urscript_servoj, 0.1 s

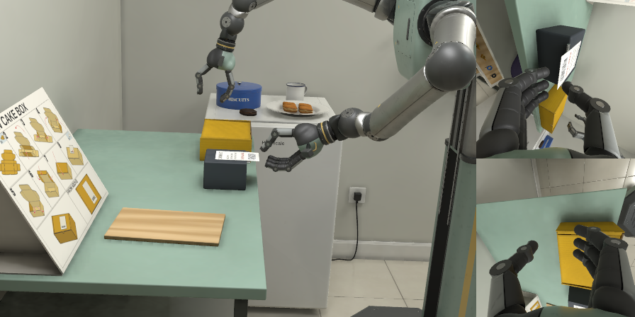R joints 111 18 -126 75 -58 15 -30, 695 -153 155, 24 0 -97, -97 0 -24, 59, tips 0 -39 145, 23 38 146, 0 38 146, -23 37 146. L joints 70 76 -127 130 37 -37 -111, 517 265 83, 87 -20 -45, 46 1 89, 21, tips 0 20 145, 23 -19 146, 0 -19 147, -23 -19 147. Torso joints 802. Base. Camera 588 1847 559, 1 -95 -30, -100 -2 4
servoj([1.9406, 0.3109, -2.1943, 1.3161, -1.0209, 0.2539, -0.5284]) # right
rq_move(136) # right
set_thumb([0.000, -0.039, 0.145]) # right
set_index([0.023, 0.038, 0.146]) # right
set_middle([0.000, 0.038, 0.146]) # right
set_ring([-0.023, 0.037, 0.146]) # right
servoj([1.2269, 1.3195, -2.2079, 2.2757, 0.6531, -0.6460, -1.9376]) # left
rq_move(214) # left
set_thumb([0.000, 0.020, 0.145]) # left
set_index([0.023, -0.019, 0.146]) # left
set_middle([0.000, -0.019, 0.147]) # left
set_ring([-0.023, -0.019, 0.147]) # left
set_torso([0.802])
set_base([0.000, 0.000, 0.0000])

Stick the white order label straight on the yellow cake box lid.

rq_move(135) # right
set_index([0.023, 0.037, 0.146]) # right
set_middle([0.000, 0.037, 0.146]) # right
servoj([1.2295, 1.3213, -2.2050, 2.2724, 0.6439, -0.6442, -1.9306]) # left
set_middle([0.000, -0.018, 0.147]) # left
set_ring([-0.023, -0.018, 0.147]) # left
set_base([0.000, 0.000, 0.0002])
